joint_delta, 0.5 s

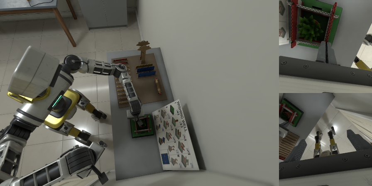R joints 132 28 -106 80 -56 101 -125, 450 -143 449, 0 0 -100, -10 -100 0, 110. L joints 58 33 -59 89 65 -91 -11, 501 150 122, 8 -13 -99, -84 -54 0, 3. Torso joints 461. Base. Camera 584 -62 1123, -13 38 -92, 91 42 4

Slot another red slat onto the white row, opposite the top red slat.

L490499496491492514493497 B500500500
